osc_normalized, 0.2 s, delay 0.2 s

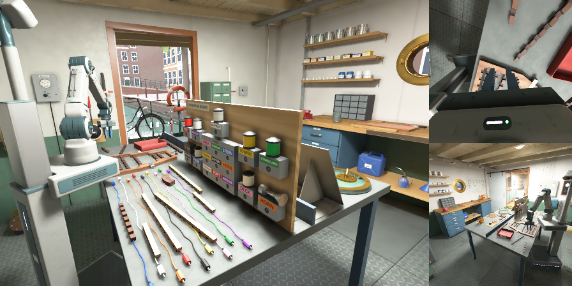R 424 341 1012, -1 0 -100, 100 -2 -1, 23. Base. Camera -473 -1105 1348, 82 51 -25, 52 -85 -2

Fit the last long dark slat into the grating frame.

[0.259, -0.224, -0.034, 0.000, 0.001, -0.088, 0.57, 0.000, 0.000, 0.000]
